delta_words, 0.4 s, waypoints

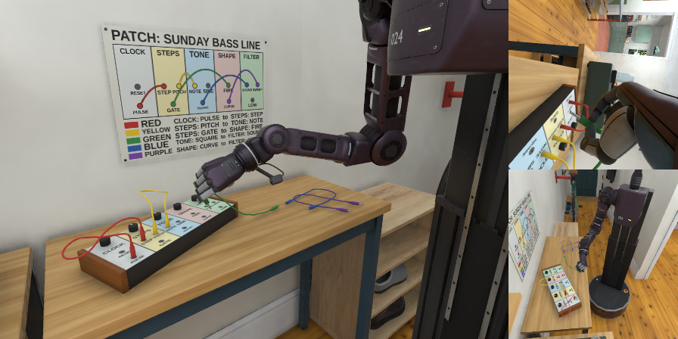R -120 232 575, -71 64 30, -42 -5 -90, 0, tips 15 29 90, 17 45 92, 6 38 53, -9 36 47, -18 35 43. Base. Camera 378, 0 28 96, 100 2 0

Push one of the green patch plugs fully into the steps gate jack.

R left 78 down 15 near 14 tipaway 7 ccw 7 tipleft 12t502511494i500490494m500500500r500500500l500500500 B500500500
